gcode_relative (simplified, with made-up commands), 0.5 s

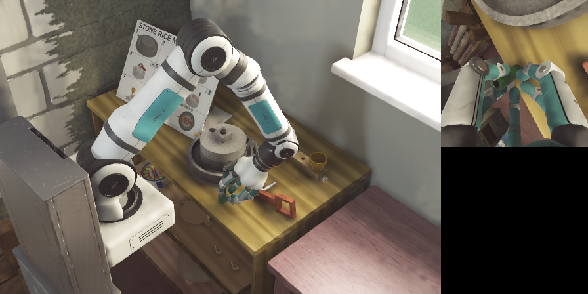R 409 -50 56, -38 44 -82, -16 -90 -41, 25, tips 0 -26 146, 17 -5 143, 10 14 143, -11 15 143, -24 -1 145. Base. Camera -381 -832 1199, 53 54 -66, 72 -70 0

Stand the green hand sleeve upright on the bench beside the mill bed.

G91 G1 X0.3 Y-0.1 Z-8.5 A-0.3 B0.5 C-0.4 S32.7
M100 (thumb) 0.0 -4.6 2.0
M100 (index) 5.4 -1.8 2.7
M100 (middle) 3.3 4.5 2.5
M100 (ring) -3.6 4.5 2.5
M100 (little) -4.7 -1.8 1.8
